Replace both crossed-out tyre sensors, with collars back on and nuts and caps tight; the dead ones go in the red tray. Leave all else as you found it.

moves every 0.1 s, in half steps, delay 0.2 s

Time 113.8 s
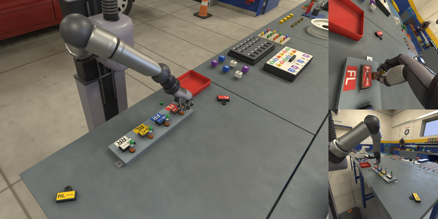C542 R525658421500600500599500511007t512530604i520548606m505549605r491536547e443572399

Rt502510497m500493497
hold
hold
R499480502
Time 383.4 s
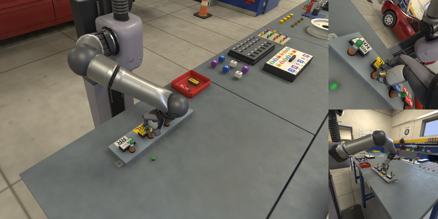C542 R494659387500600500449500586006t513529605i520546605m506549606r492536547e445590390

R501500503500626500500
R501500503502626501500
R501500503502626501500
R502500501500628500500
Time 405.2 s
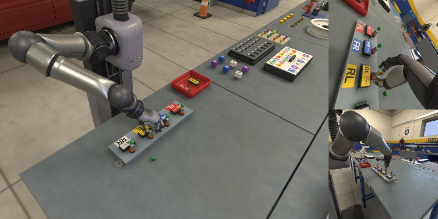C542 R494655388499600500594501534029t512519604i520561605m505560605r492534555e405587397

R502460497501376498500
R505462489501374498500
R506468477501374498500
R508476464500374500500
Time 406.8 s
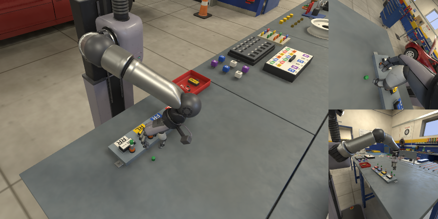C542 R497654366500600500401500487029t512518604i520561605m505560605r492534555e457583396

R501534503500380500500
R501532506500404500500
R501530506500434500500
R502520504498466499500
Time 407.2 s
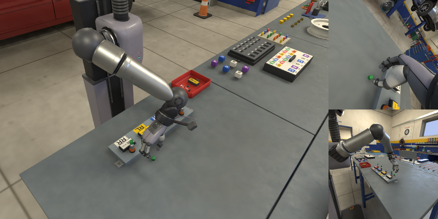C542 R497662366499600500437500422029t512518604i520561605m505560605r492534555e449580395

R501510503498486499500
hold
hold
hold
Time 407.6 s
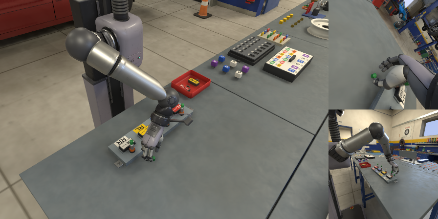C542 R497664366500600500446500416029t512518604i520561605m505560605r492534555e446580395

R502504501
R502512501
R502518501
R501522503
R501520503
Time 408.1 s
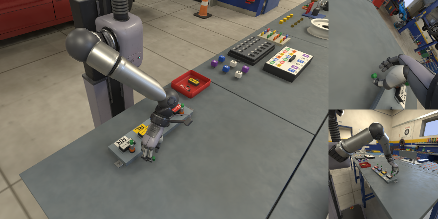C542 R497665366500600500445500416029t512518604i520561605m505560605r492534555e447581394

R501518503
hold
hold
hold
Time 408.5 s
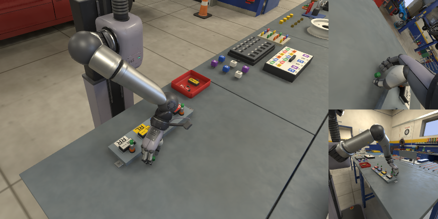C542 R497669366500600500445500416029t512518604i520561605m505560605r492534555e448582394

hold
hold
hold
R499498504
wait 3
Rt500504500i500496500m500495500
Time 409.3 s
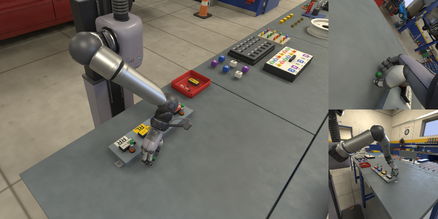C542 R497669366500600500445500416029t512518604i520561605m505560605r492534555e448582394

Rt500505500i500495500
Rt500505500i500495500m500494500
Rt500505500i500495500m500494500
Rt500504500i500495500m500494500
Rt500504500i500495500m500494500
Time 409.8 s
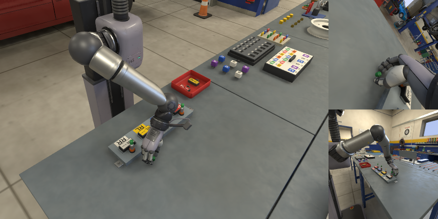C542 R497669366500600500445500416019t512523604i520556605m505554606r492534555e448582394

Rt500504500i500495500m500494500
Rt500504500i500495500m500494500
Rt500505500i500494500m500494500
Rt500500499m500499499
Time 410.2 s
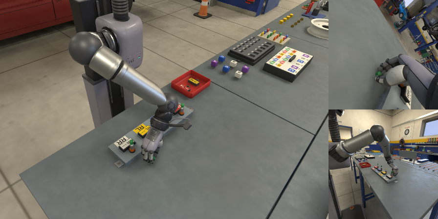C542 R497669366500600500445500416008t512528605i520550606m505547606r492534555e448582394

Rt501505498i499498499m500498498
Rt501510496i499497498m499496497r500500498
R501494503t501510497i499499498m500496498
R501478503t500507499m500497499r500500497
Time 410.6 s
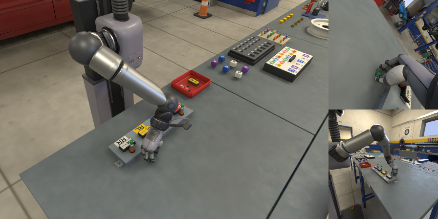C542 R497669366500600500445500416006t513528604i520547606m505545605r492534555e448582394

R501456503500496500500i499497499
R502436501500476500500t500505499r500500498
R501426503500452500500t500506498r500500498
R499420509500430500500
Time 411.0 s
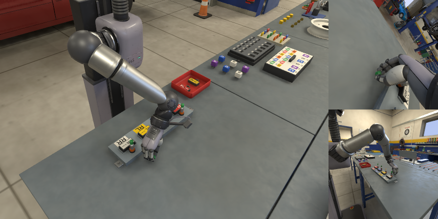C542 R497663366500600500449500414005t513529605i520548605m506546606r492534552e445579395

R496420519500422500500t500507498r500501498
R494428544500418500500m499496498
R491440569500418500500t500508498i499496499r500501498
R487466593500418500500
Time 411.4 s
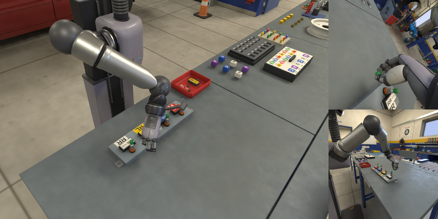C542 R497651367500600500484500401005t513529604i520548605m506546606r492534550e430574397

R485490599500422500500r500501498
R488514584500434500500i500495498
R494524559500448500500
R497520532500468500500
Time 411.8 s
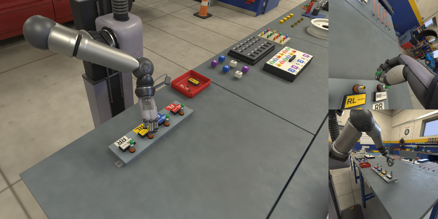C542 R494646384500600500537500407005t513529604i520548606m505545605r492535547e414576399

Rt500505498i499498499m500497499
Rr500500501
hold
R502500501
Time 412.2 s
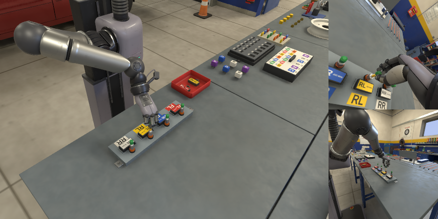C542 R494649388500600500550500413005t512529604i520548605m505545606r492536547e411579399

R502502501
R500508500
R499512497
R499516497
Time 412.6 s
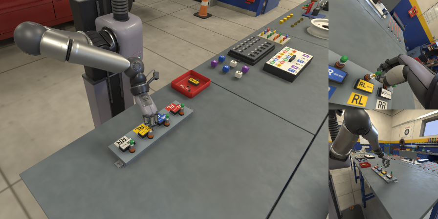C542 R494649388500600500550500413005t512529604i520548605m505545606r492536548e411579399

R498516499
R500512500
hold
hold
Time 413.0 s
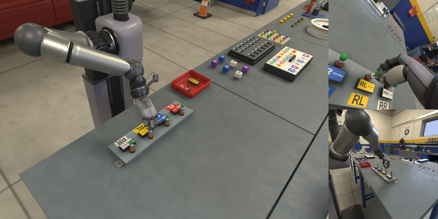C542 R494652387500600500550500413005t512529604i520548605m505545606r492536548e412580398

hold
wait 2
R501504503
R502508504
R502508504500504500500
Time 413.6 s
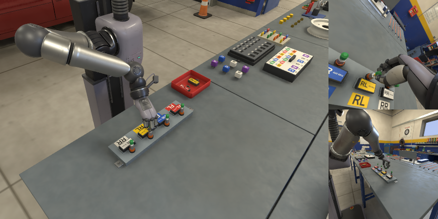C542 R494653387500600500550500413005t512529604i520548605m505545606r492536548e412580398

R501502503500516500500
R502502501502554501500
R502502501502594501500t500507498i499496499m500496498e600460498
R503502502499620502500
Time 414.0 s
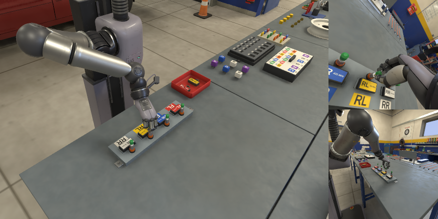C542 R493653387500600501533500406005t512529604i520548605m505545605r492536548e416578397

R503502502499632502500t501508498
R503502502499636502500r500500499
R502502504500636500500
R502502504500636500500
